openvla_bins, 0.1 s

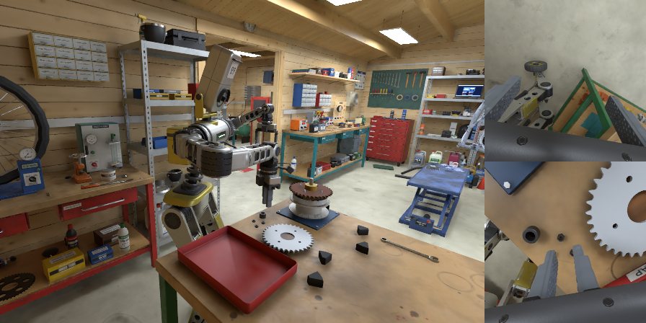R 96 160 985, -2 97 26, 36 25 -90, 21. L 145 -111 1550, -3 97 26, 89 14 -43, 110. Base. Camera 500, 3 -97 -26

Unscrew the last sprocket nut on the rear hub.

145 113 134 127 159 136 42 128 128 128 128 128 128 255 128 128 128
